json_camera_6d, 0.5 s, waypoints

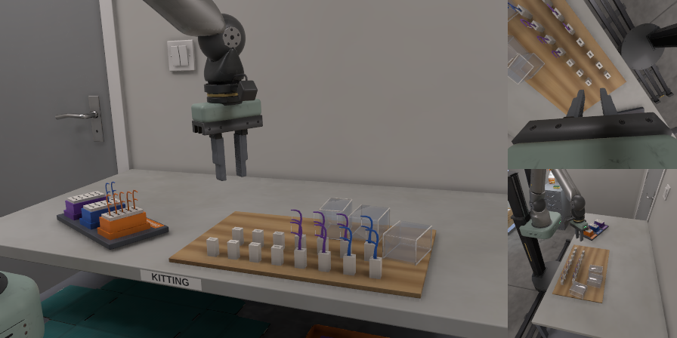R -39 4 886, 6 97 24, -85 17 -49, 29. Base. Camera 359, -5 -97 -23
{"arm": {"position": [-0.039, 0.004, 0.886], "rotation": [0.516, 0.178, -0.838, -0.855, 0.172, -0.490], "gripper": 0.029}, "base": [0.000, 0.000, 0.000]}

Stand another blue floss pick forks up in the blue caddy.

{"arm": {"position": [0.075, 0.016, 0.816], "rotation": [-0.220, 0.232, -0.948, -0.973, 0.018, 0.230], "gripper": 0.029}, "base": [0.000, 0.000, 0.000]}
